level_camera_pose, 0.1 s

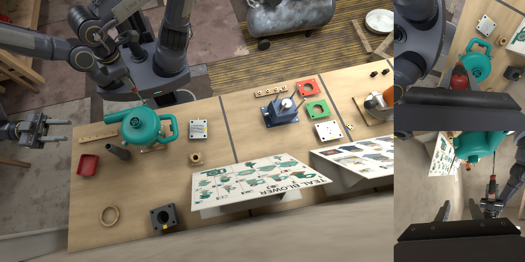R -489 552 222, 100 7 0, -1 1 100, 45. L -291 547 391, 0 100 0, 45 0 -89, 32. Base. Camera 888, -10 93 34, 99 10 0
R378638305600507500499501600045 L427637348500600500545500411032 B500500500

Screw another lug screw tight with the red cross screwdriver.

L428637347500600500497500400028
